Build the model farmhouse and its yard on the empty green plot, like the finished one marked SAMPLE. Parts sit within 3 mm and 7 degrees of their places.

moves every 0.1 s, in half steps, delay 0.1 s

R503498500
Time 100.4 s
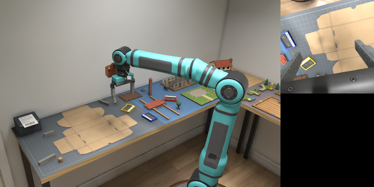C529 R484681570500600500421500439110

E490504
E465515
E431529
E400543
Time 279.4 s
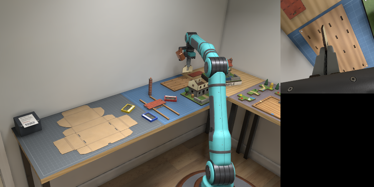C529 R606704741500600500524500403003

R563458419500580500500
R562464421500580500500
R562466420500580500500
R562470418500582500500
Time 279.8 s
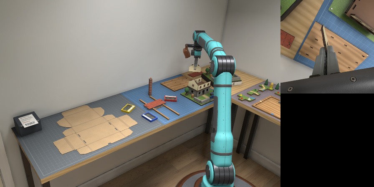C529 R617698728500600500476500403003

R565474414500582500500
R565484408500578500500
R564498404500570500500
R551520413499558498500
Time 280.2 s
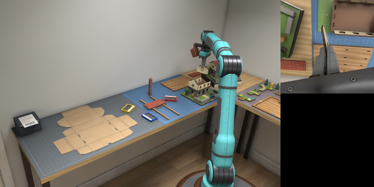C529 R628696713499600500434500425003

R531548433499540498500
R510564457499522499500
R497564476500510500500
R493546487
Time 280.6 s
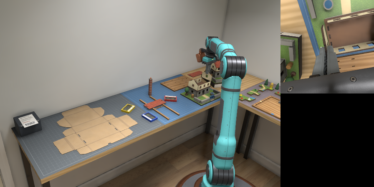C529 R632705704500600500421500439003

hold
hold
R500498497
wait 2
R498498496
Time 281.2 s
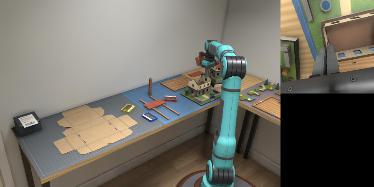C529 R631709703500600500421500439003

R496498495
R496500495
hold
R498500496
R500502497
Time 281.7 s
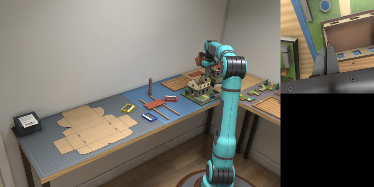C529 R631709703500600500421500439003

R500504497
R500506497
R500506497
R500506497
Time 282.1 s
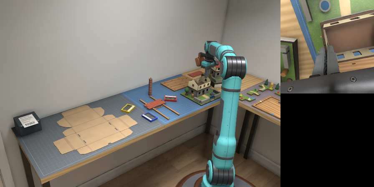C529 R631710702500600500421500439003

R500504497
hold
R500502497500502500500
hold
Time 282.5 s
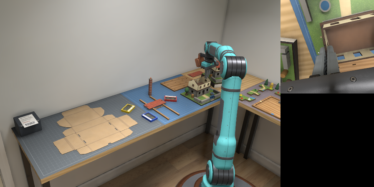C529 R631711702500600500421500439003

hold
hold
hold
hold
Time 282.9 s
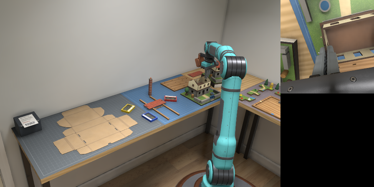C529 R631711702500600500420500439003

hold
R500500497500500500513
hold
hold
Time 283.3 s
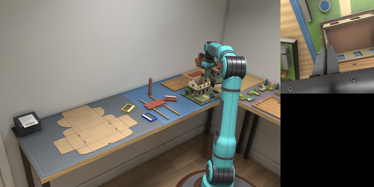C529 R631711702500600500420500440016

hold
R500490497
R500472497
R498448496
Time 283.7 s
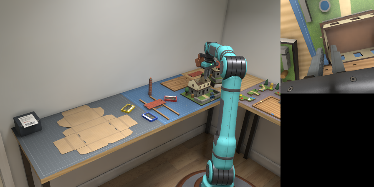C529 R631711702500600500420500440016

R496424495500498500500
R484414488500494500540
R459422474500488500540
R428444456500478500540
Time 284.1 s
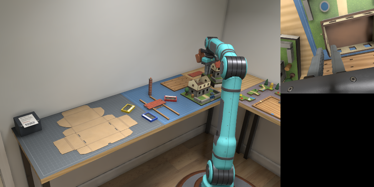C529 R629699702500600500422500438029

R397470437500464500540
R377494425500452500527
R369514420500444500500
R368526419501436502500
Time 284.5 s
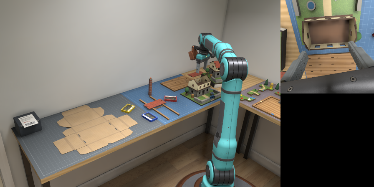C529 R612694691501600500437500422085

R368534418501432502500
R367538418501426502500
R368540420498424501500
R368542420498422501500
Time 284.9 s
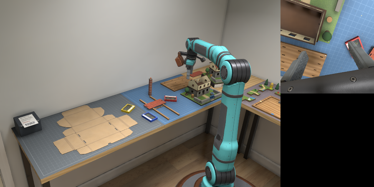C529 R589700678501600501474501403085

R369540419498424502500
R368540419500426502500
R368542420500430502500
R370546421500434502500
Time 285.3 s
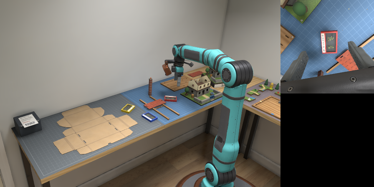C529 R566708664501600500519500402085

R371552421500440502500
R378560425499448502500
R389574431499460502500
R409580445499470502500
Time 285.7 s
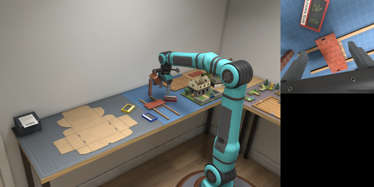C529 R544717651500600501552500414085

R442576465499482502500
R471560482
R492536494
hold
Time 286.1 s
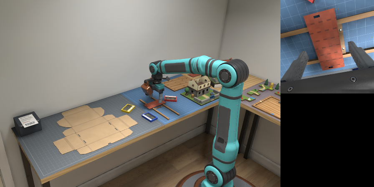C529 R534730645500600500560500420085

hold
R501498498
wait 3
R503498500
hold
hold
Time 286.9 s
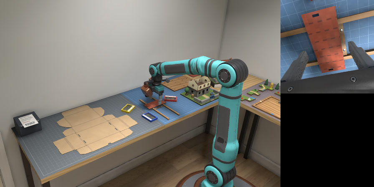C529 R534731645500600500560500420085

hold
R500506500
R500514500
R501522498
